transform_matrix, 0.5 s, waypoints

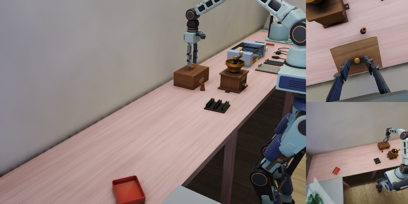R 640 -143 911, -1 0 -100, 9 100 0, 53. Base. Camera -99 1517 1504, 48 -77 -43, -86 -51 -3
matrix: -0.996 0.085 -0.009 0.640 0.085 0.996 0.003 -0.143 0.009 0.002 -1.000 0.911; gripper: 0.053
base: 0.000 0.000 0.000

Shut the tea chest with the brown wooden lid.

matrix: -0.997 0.079 0.002 0.598 0.079 0.997 -0.002 -0.135 -0.002 -0.002 -1.000 0.970; gripper: 0.070
base: 0.000 -0.001 0.000
